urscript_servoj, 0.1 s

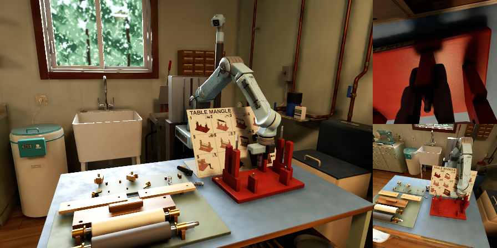R joints -2 51 5 85 -19 53 -8, 648 56 55, -2 0 -100, -6 100 0, 14. Torso joints 574. Base. Camera 1434 -582 454, -91 33 -23, 34 94 1
servoj([-0.0361, 0.8885, 0.0894, 1.4798, -0.3333, 0.9258, -0.1460])
rq_move(206)
set_torso([0.574])
set_base([0.000, 0.000, 0.0000])

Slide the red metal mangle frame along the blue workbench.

servoj([0.0034, 0.8678, 0.0873, 1.5017, -0.3290, 0.9106, -0.1617])
rq_move(255)
set_base([0.000, 0.000, 0.0006])
